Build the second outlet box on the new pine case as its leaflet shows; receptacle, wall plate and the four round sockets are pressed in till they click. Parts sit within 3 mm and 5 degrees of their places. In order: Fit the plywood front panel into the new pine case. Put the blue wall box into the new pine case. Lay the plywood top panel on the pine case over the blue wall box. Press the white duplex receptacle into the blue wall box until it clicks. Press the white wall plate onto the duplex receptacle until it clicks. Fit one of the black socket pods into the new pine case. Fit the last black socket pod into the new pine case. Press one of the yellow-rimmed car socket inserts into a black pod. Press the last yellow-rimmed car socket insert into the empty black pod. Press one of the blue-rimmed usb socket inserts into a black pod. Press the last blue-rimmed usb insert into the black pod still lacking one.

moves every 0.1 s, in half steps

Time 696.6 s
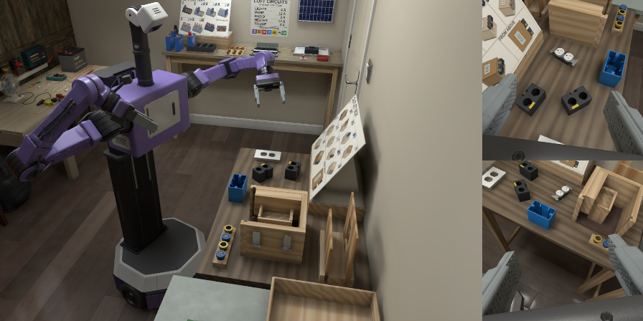C533 R430644521578561514537473411094e329670503 L531663610512557419401512494094e484662721

hold
R500496500 L500496500
R500486500e500486500 L500486500e500486500
R500472500e500472500 L500472500e500472500
R500456500e500456500 L500456500e500456500
R500442500e502444497 L500442500e501446498
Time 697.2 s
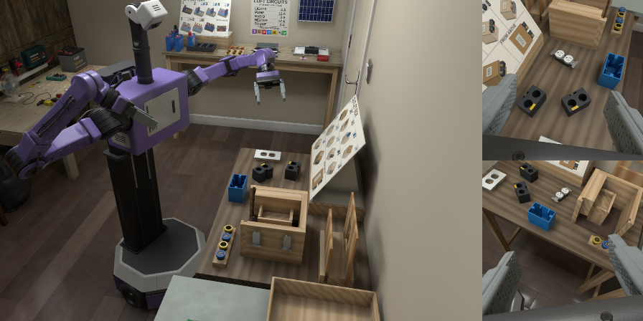C533 R430640521578561514537473411094e329666503 L531660610512557419401512494094e484659721

R500434500e506440494 L500434500e501442498
R500438500e505440496 L500438500e501442498
R500442500e501444498 L500442500e500444500
R500446500e500446500 L500446500e500446500
R499444502e500446500 L500444500e500446500
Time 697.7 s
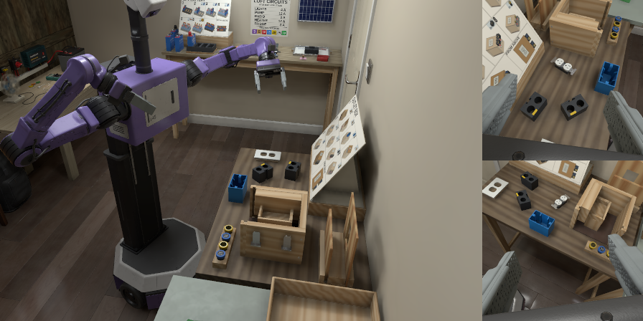C533 R430628521578561514537473411094e330654502 L531647610512557419401512494094e485647721

R499448502e499448502 L500448500e500448500
R500448500e499448502 L500448500e500448500
R500450500e499450502 L500450500e499448502
R500446500e500446500 L500446500e499446502
R500444500e500444500 L500444500e500444500
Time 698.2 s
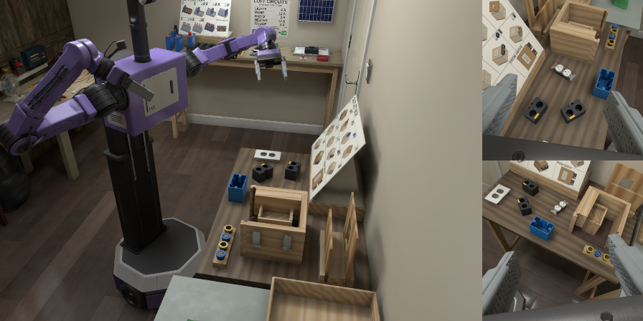C533 R430617521578561514537474411094e330644502 L531637610512557419401512494094e485636721

R500444500e500444500 L500442500e500444500
R500448500e498448503 L500448500e499446502
R500460500e493454507 L500460500e496452502
R500476500 L500476500
hold
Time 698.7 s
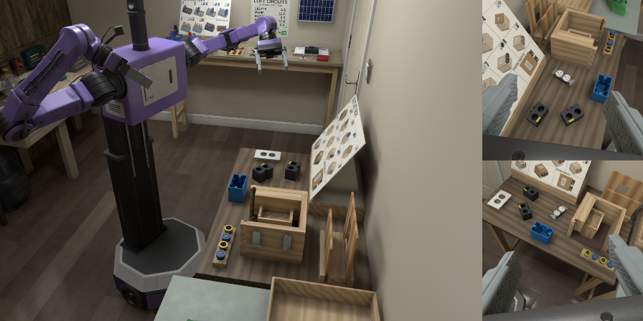C533 R430608521578561514537473411094e329634503 L531627610512557419401512494094e484626721

hold
hold
hold
B500500496
B500500487
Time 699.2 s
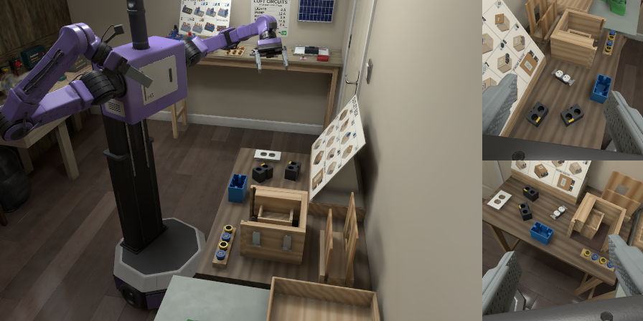C533 R430608521578561513536473411094e328633503 L531627609512557419401512494094e485626721

B500500475
B500500463
R497500498 L498500496 B500500453
B500500444
B500500437
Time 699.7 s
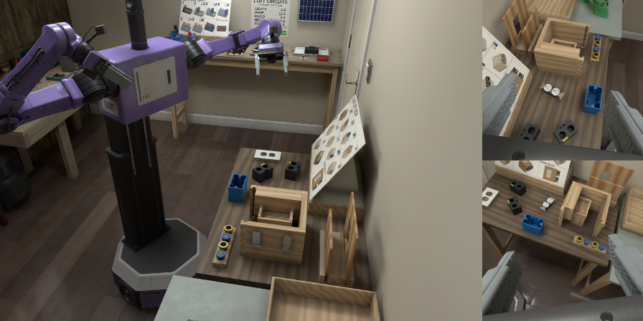C533 R415608517579561502523474406094e312633514 L528627589500557418401512509094e498626707

L498498499 B500500431
R498498499 B500500426
B500500422
B500500420
L498500499 B500500420
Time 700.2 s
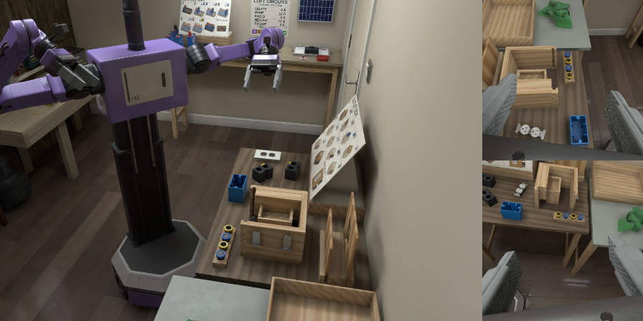C533 R385608515576561480496474404094e286633540 L514627553477557421407512536094e518625674

R499500502 B500500422
B500500426
B500500431
B500500437
B500500444
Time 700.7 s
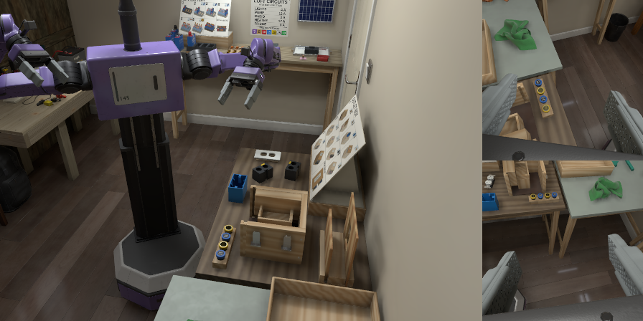C533 R358608521568561460471473408094e269633572 L492627523457558430420512559094e528625639

L502498501 B500500454
B500500464
R503500499 L503500502 B500500475
L503500502 B500500486
L503500502 B502500495
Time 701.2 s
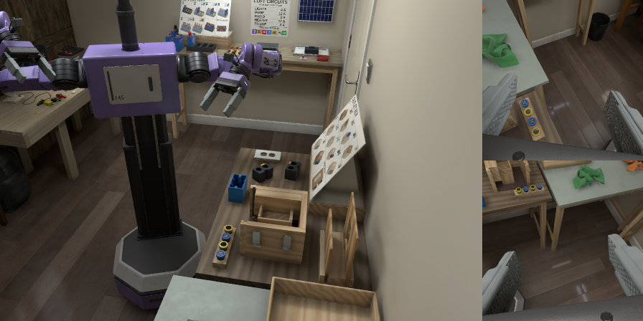C533 R346608526563561452460473412094e264633588 L479627512449558436428512568094e529626622

R503500499 L503500502 B509500500
B519500501
B529500501
B539500500
R502502489 B548500500
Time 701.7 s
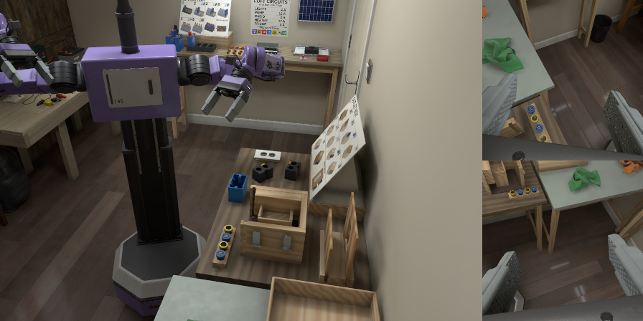C533 R348607515563561452459473413094e266633576 L482626501449557436428513568094e531626611

B555500500
B560500500
B564500500
B567500500
B569500500
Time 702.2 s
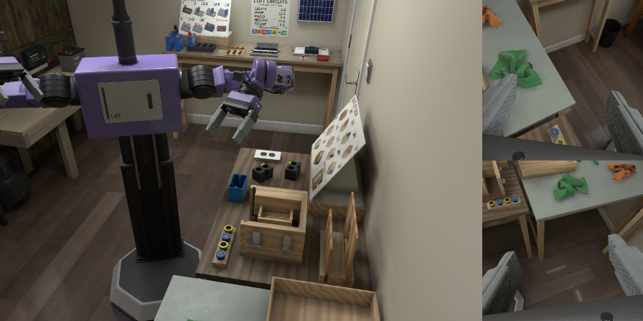C533 R354607483563561452460473413094e272633544 L488627469449557436428512568094e538626579

B568500500
B565500500
B560500500
B554500500
B547500500
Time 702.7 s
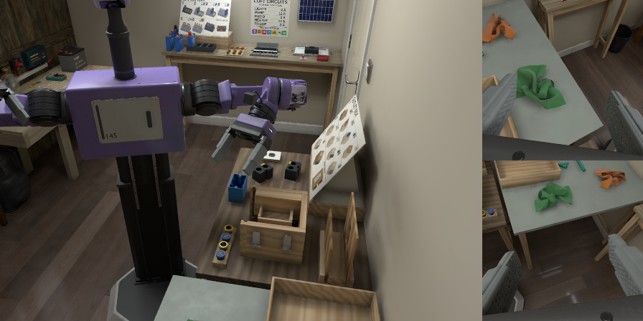C533 R361608449563562452460474412094e278633511 L494627435449558436428512568094e544626545

B539500500
B529500500
B518500500
B508500500
B502500503
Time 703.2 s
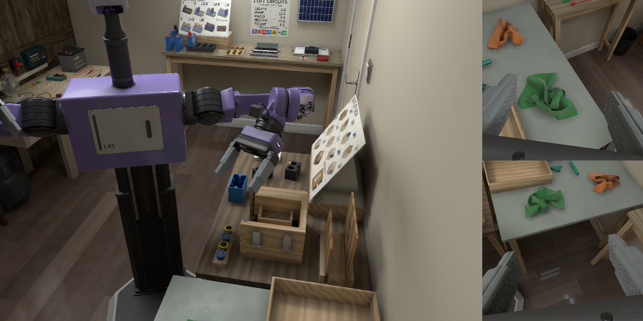C533 R363608435563562453460474412094e281633497 L497627421449558436428512569094e546626532

B499500509
B499500518
B500500525
L504502498 B500500532
B500500539
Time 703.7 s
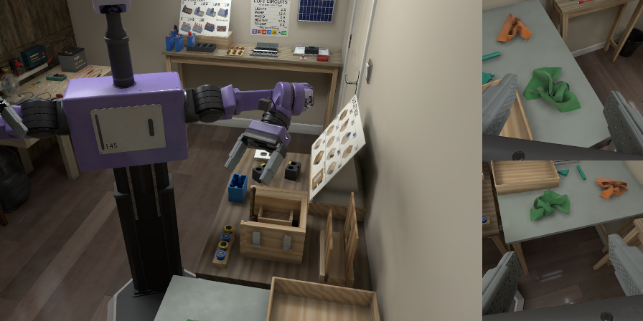C533 R370608432566561457466474410094e283633488 L504627428454558433423512563094e546626542

B500500546
R501498503 B500500552
B500500557
R503500499 L502500501 B500500563
B500500568
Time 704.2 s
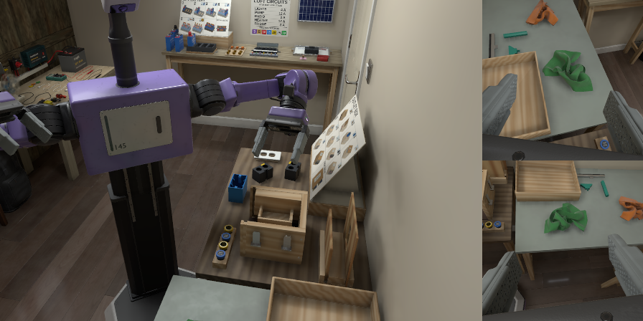C533 R390607427573561471484473405094e294633464 L523627449468557425412512547094e541626569

B500500572
B500500575
B500500578
R500500500 B500500581
B500500583
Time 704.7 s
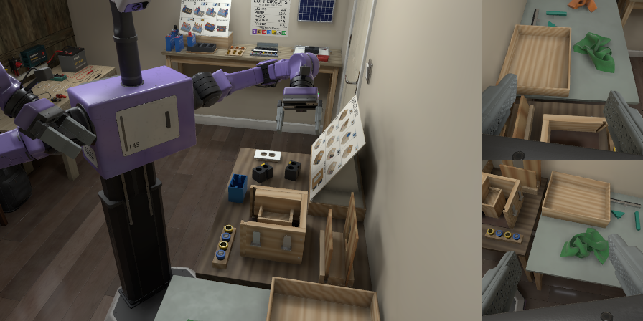C533 R420608425579561493512473404094e318633433 L541627484490557419403512520094e524626604

B500500585
B500500585
B500500585
B500500584
B500500583
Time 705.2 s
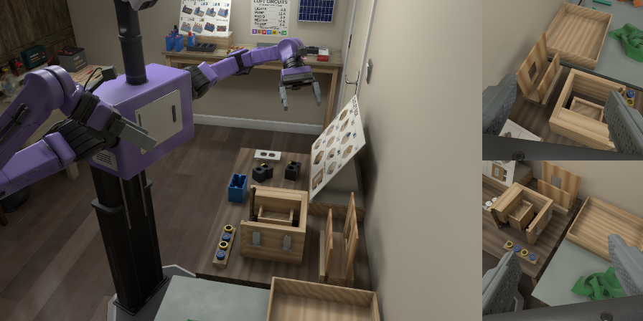C533 R453608434577561518541473413094e352633409 L549627528516557420401512489094e495626636

B500500581
B500500578
B500500574
B500500570
B500500566
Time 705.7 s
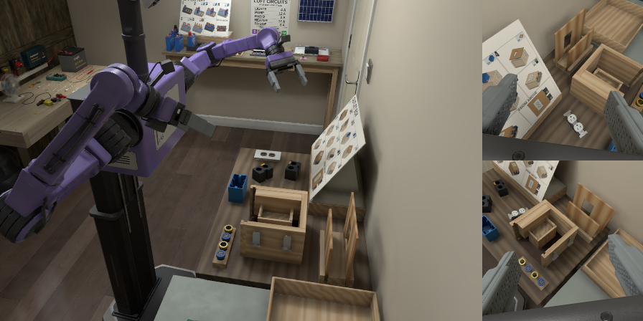C533 R478608449569561539564473428094e389633398 L544627567538557428409512461094e462626656

B500500561
B500500555
B500500549
B500500543
R498500499 L501500498 B500500536
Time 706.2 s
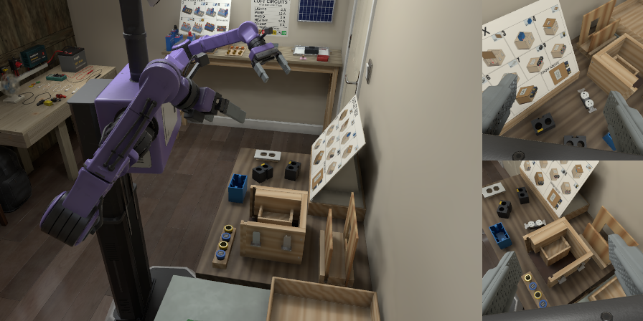C533 R493608465560561552577473442094e416633396 L534627593552557437418512444094e436626663

B500500529
B500500522
R499500497 B500500514
L501500496 B500500507
hold
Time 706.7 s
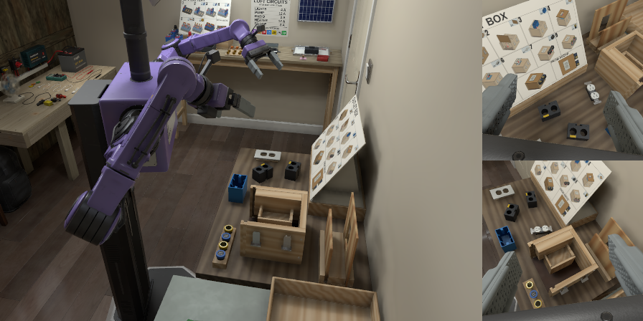C533 R497608471556561556581473448094e425633397 L529627601557557441423512438094e426626665

hold
hold
hold
R517514500499498502500 L503524502501492503500
R536530500498496503496 L507552504503482507500
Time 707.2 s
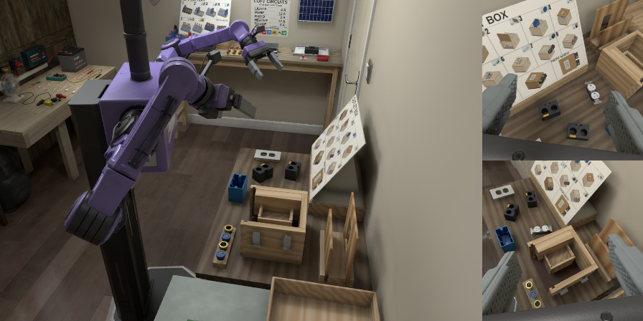C533 R498609471555562556582474449094e425633397 L529628601557558442424512436094e426626665

R563552499497494508500 L512588508504466512500
R583566498495490511492 L517612511506454516500
R596578497493488514500 L518628512505444521500
R602584499492486516490 L518634512504438522500
R603588497490486518500 L515636513503434524500
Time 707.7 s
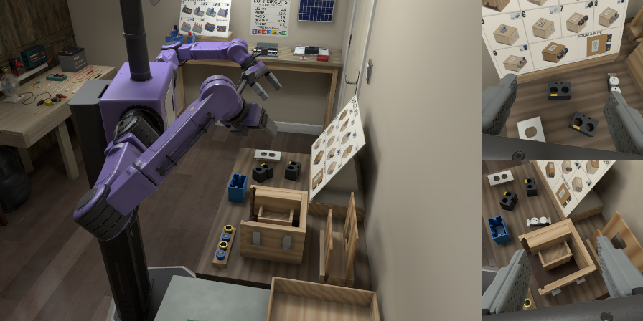C533 R515622470545568558588480456072e431629396 L532652603565568466449506414094e425628665

R603588497490486518489 L513634513500434524500
R604588496490484518500 L511626512498442521500
R604588496489484517488 L510616510498452518500
R606588497489484517500 L510596507499466512500
R603588497486484517488 L508574506500478507500
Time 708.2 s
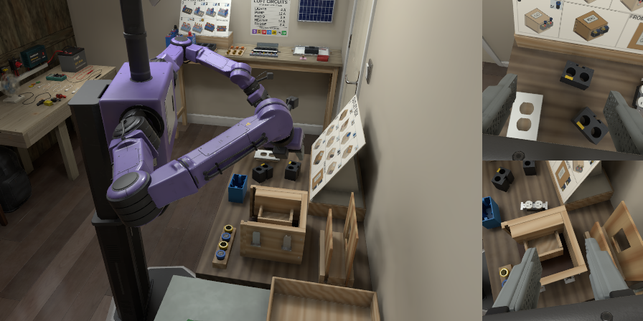C533 R537640469528577557594489468037e448621399 L535676605564576488481501402094e434623664

R603586497486484517500 L503546502
R603586497487486515497
R603586497488486514500e609492557 L499508502
R603584497488486511500
R596578497489488509500
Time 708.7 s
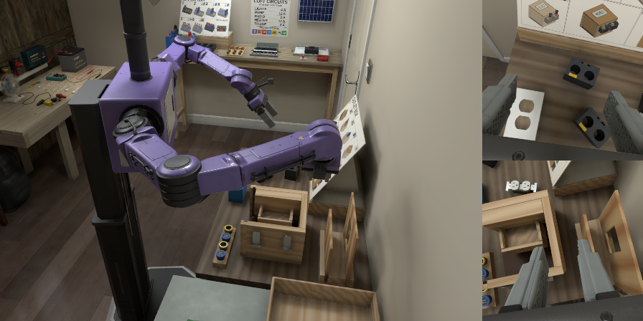C533 R557657469513584552598498479034e470617408 L535680606564577490484501401094e437622664

R586568498490490508500
R569554498494494506500
R553542500
R534526499
R517512500498500499500
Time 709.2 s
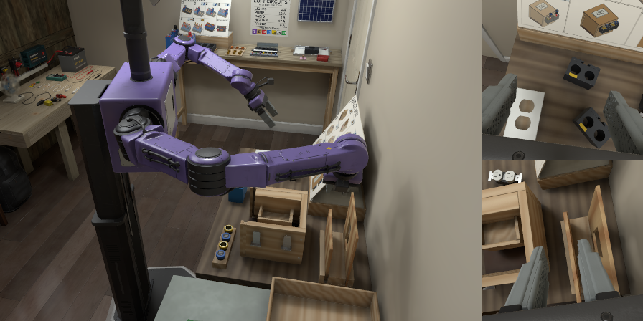C533 R570667468508586550599501483034e483619419 L535680606563577490484500401094e437622664

hold
hold
hold
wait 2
R500522500
R502548501
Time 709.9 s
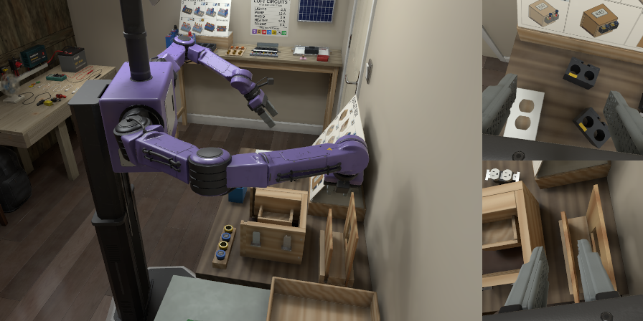C533 R570669468508587549599500483034e484619420 L535680606563577490484500401094e437622664

R502576504
R502592504
R501602506500502500500
R501604506
R501596506
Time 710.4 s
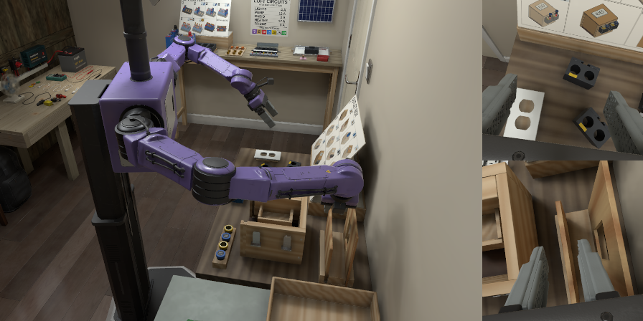C533 R570688469508587549598500483034e485626421 L535680606563577490484500401094e437622664

R501582503
R501568503
R500558500
R500550500
R500542500
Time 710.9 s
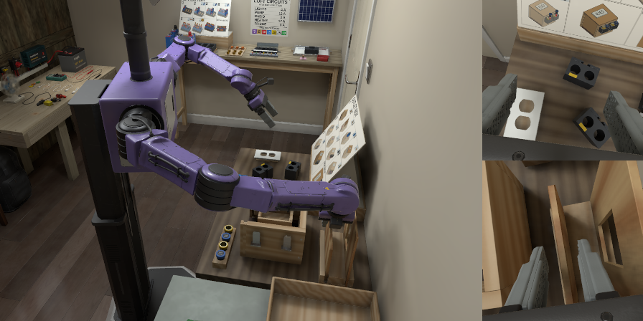C533 R571701470509587549598500482034e487632423 L535680606563577490484500401094e437622664

R499530502
hold
hold
hold
R499500497500500500466
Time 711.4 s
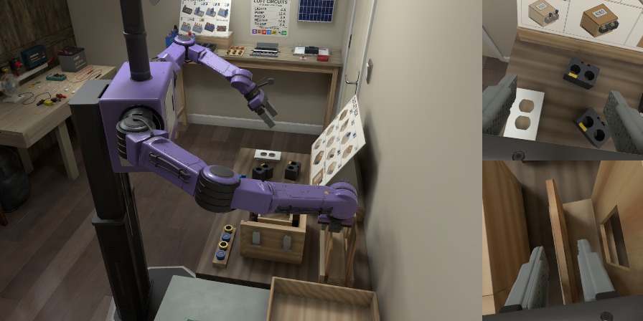C533 R570704470509587549598500482034e487633423 L535680606563577490484500401094e437622664

hold
hold
R500500500
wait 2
R500478500
R500454500
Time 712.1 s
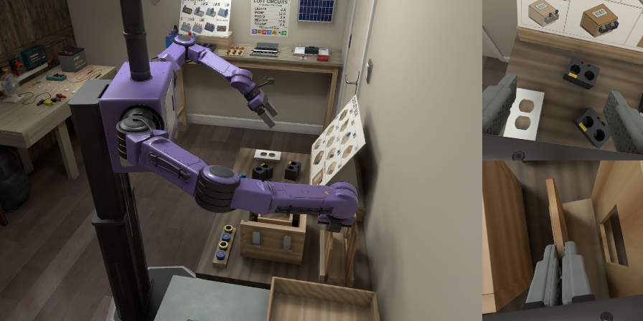C533 R571702470509587549598500482008e487633423 L535680606563577490484500401094e437622664

R500422500
R499396502
R494378506
R490368508
R479366517
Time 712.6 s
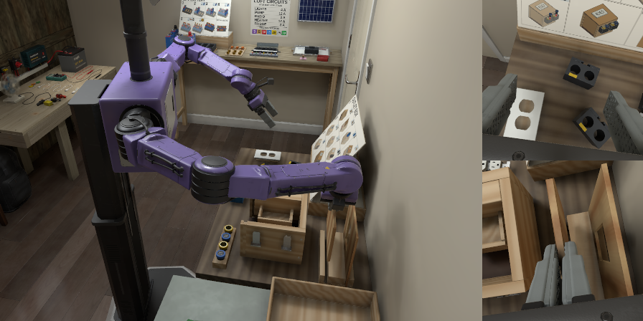C533 R570681470509587549598500482008e485625420 L535680606563577490484500401094e437622664

R465372527
R439396543
R415424558
R394450564
R381466565
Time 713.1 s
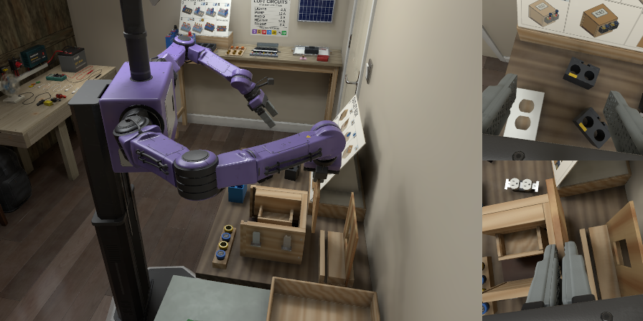C533 R556663480509587549598500482008e478617414 L535680606563577490484500401094e437622664

R373476559
R370482557
R366486552
R365486549
R365488549
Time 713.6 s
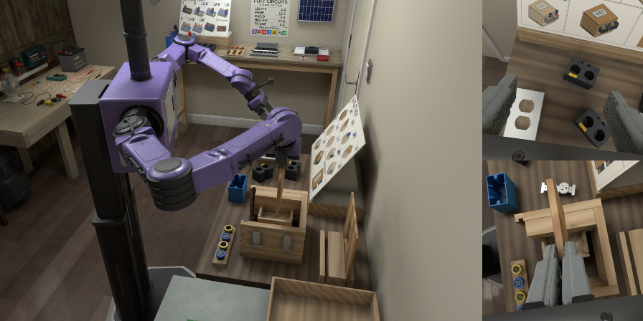C533 R530660491509587549598500482008e466617406 L535680606563577490484500401094e437622664

R369492547
R384510540
R407532531
R439548522
R468552512
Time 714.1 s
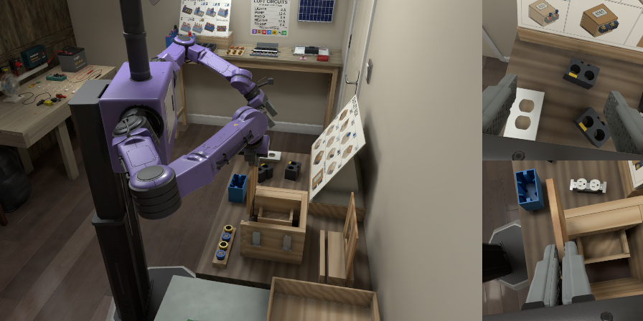C533 R510664498509587549598500482008e458620402 L535680606563577490484500401094e437622664

R487538505
hold
hold
hold
hold
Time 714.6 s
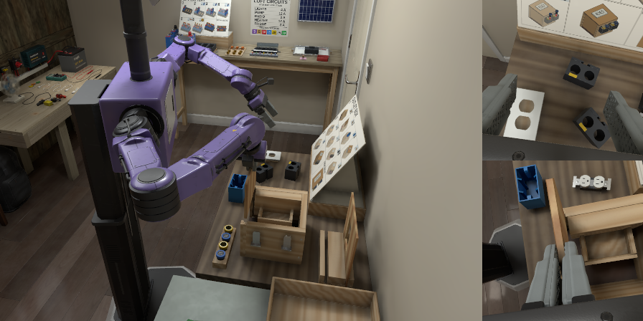C533 R509668498509587549598500482008e457621402 L535680606563577490484500401094e437622664

hold
R498510499
R499520497
R498528499
R498528499
R498520499
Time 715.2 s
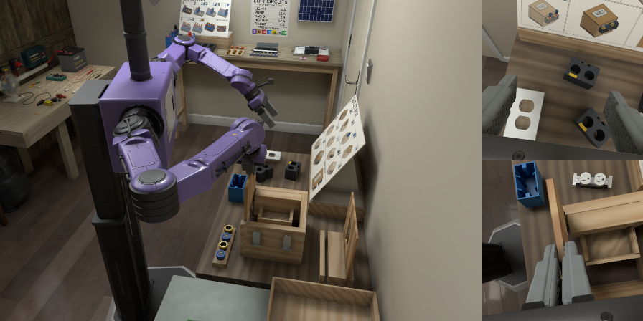C533 R509672498509587549598500482008e457622402 L535680606563577490484500401094e437622664

hold
hold
hold
R500500500
hold
R500510500
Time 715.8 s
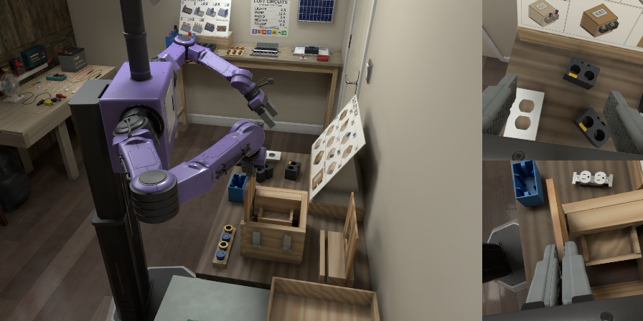C533 R509673498509587549598500482008e457622402 L535680606563577490484500401094e437622664

R500528500
R500550500
R500564500
R498572499e508522503
R498576499
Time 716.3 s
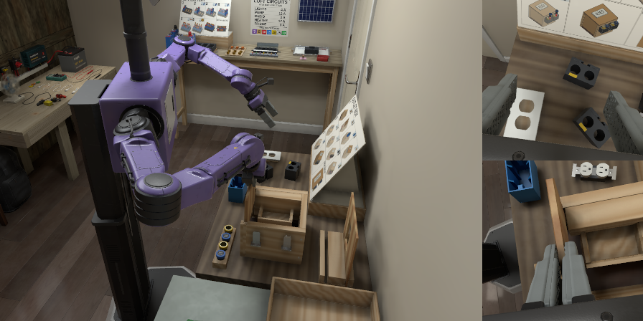C533 R509684498508587549598500482008e458624402 L535680606563577490484500401094e437622664

R498576499
R498576499
R498574499
R498570499
R498560499
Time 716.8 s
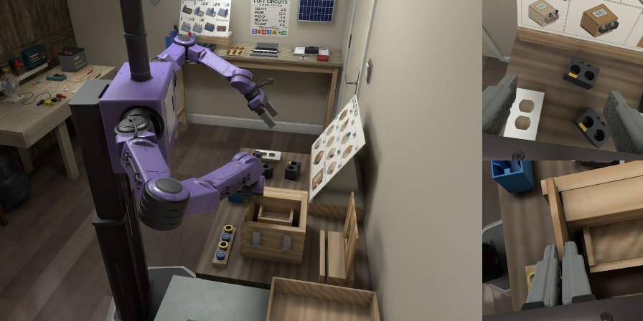C533 R509699498509587549598500482008e461628403 L535680606563577490484500401094e437622664

R498546499
R498532499
hold
hold
R500502500
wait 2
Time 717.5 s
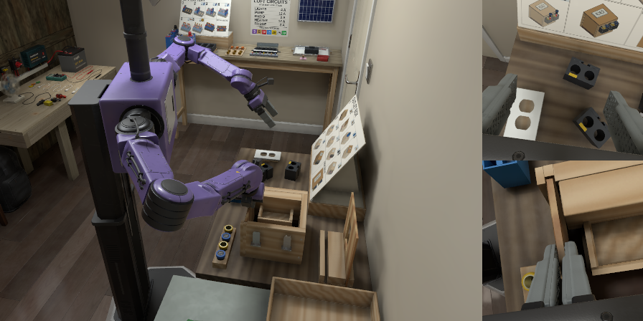C533 R509705498509587549598500482008e463629404 L535680606563577490484500401094e437622664

R500502500500500500518
hold
hold
hold
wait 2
R500480500
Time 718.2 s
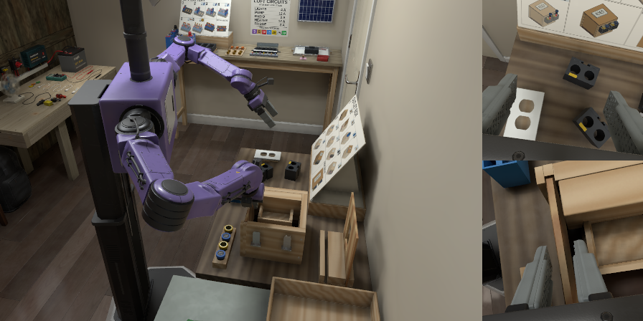C533 R509705498509587549598500482026e463629404 L535680606563577490484500401094e437622664

R499458502
R499434512498500499500
R495426528497500501500
R493440560493502503500
R489466591491502503500e589480553
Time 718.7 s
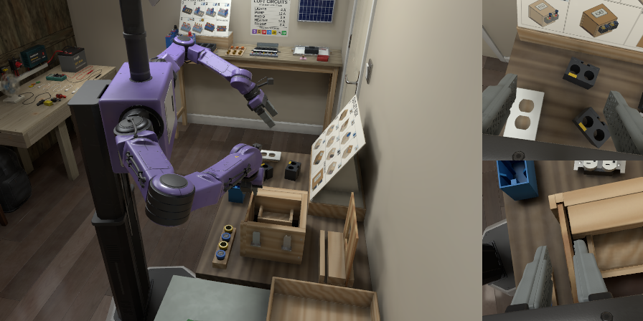C533 R508693504509588547598500482026e464626404 L535680605564577490484501401094e437622664

R488488615489502502500e615486580
R486500624489500502500e620490598
R486504628489500502500e617492616
R484506627489502502500
R484510627489502502500
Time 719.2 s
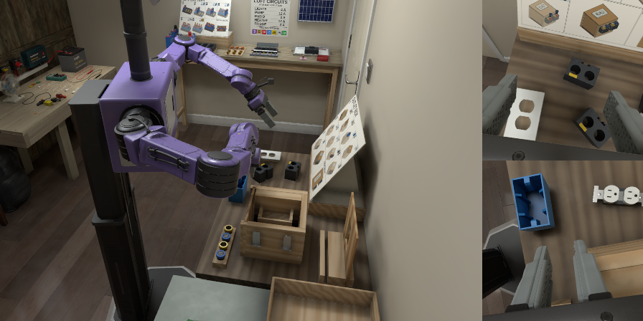C533 R506693528507592539598501481026e488623424 L535680606563577490484501401094e437622664

R485516622490502500500
R487532605490500500500
R489548580
R494554549496500499500
R498552525
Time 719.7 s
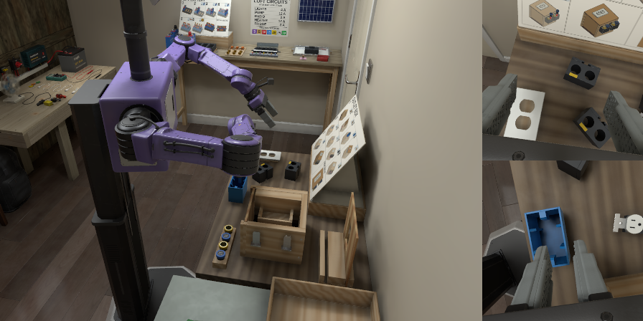C533 R504701546506594533598500481026e500625446 L535680606563577490484500401094e437622664

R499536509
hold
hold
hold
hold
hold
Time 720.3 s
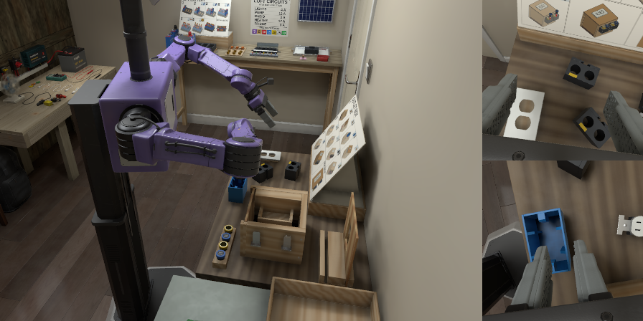C533 R504704547507594534598500481026e501628448 L535680606563577490484500401094e437622664

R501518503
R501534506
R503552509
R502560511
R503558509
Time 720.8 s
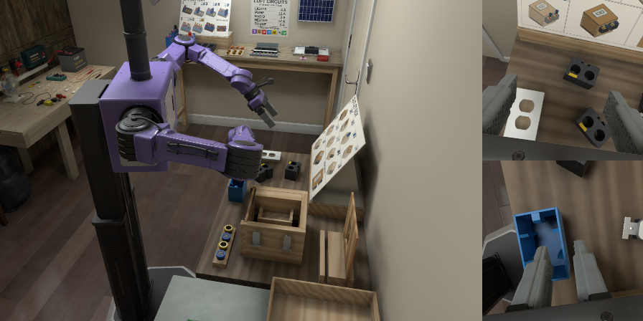C533 R504712549507594534598500481026e501631451 L535680606563577490484500401094e437622664

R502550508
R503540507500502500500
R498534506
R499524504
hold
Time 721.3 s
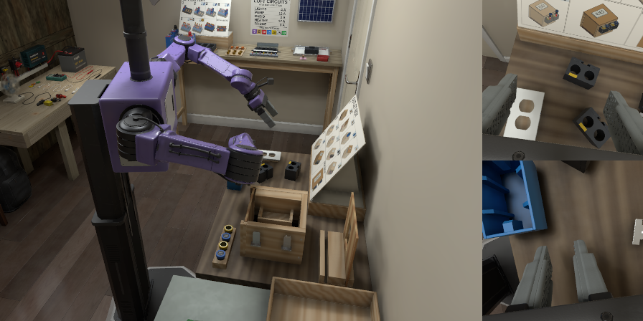C533 R505720550507594533598500480026e502636454 L535680606563577490484500401094e437622664

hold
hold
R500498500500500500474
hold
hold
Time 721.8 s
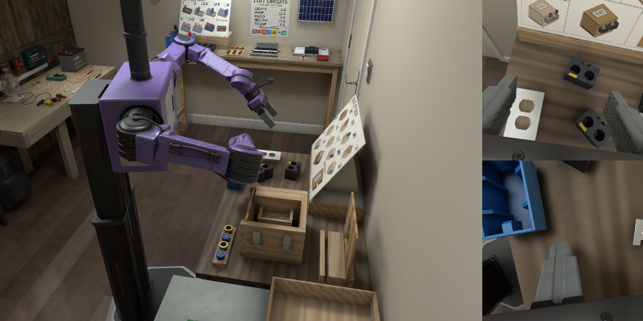C533 R505720550507594533598500480000e502636454 L535680606563577490484500401094e437622664

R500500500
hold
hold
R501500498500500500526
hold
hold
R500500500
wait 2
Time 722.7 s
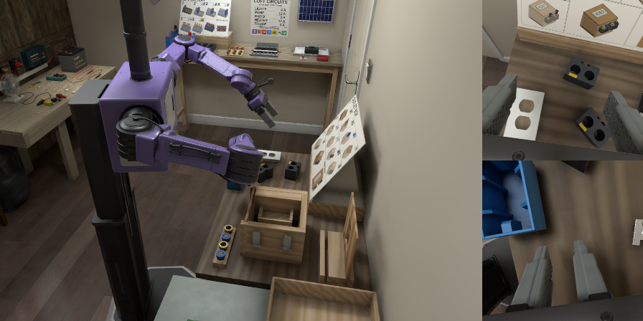C533 R505720550507594533598500480026e502636454 L535680606563577490484500401094e437622664

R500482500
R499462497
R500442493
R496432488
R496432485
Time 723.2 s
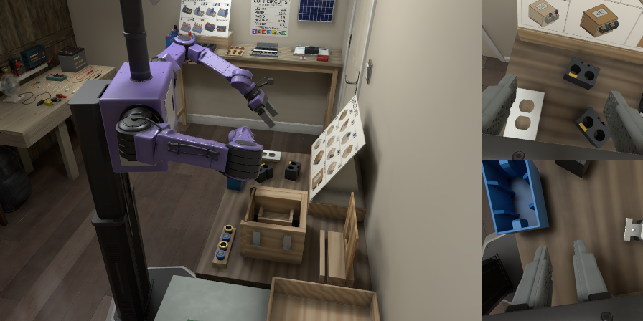C533 R505711549507594533598500480026e501632452 L535680606563577490484500401094e437622664

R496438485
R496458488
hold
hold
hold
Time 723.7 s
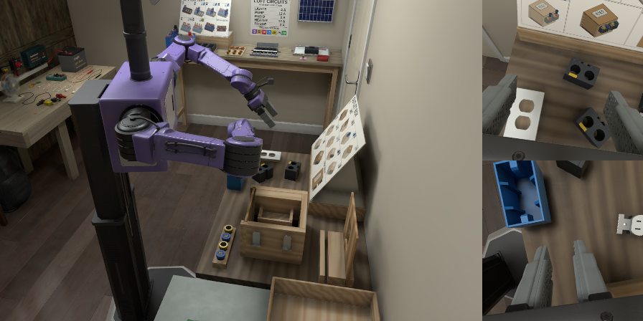C533 R504704547507594533598500480026e501627449 L535680606563577490484500401094e437622664

hold
R498500525506500499500e503514509 L492500516500504500500
R495500550514500497500e505528518 L482498534500508500500
R491502578522500496500 L470498555500514500500
R489502594528500495500 L463498565498516499500
R489502591525500495500 L465498563498514499500
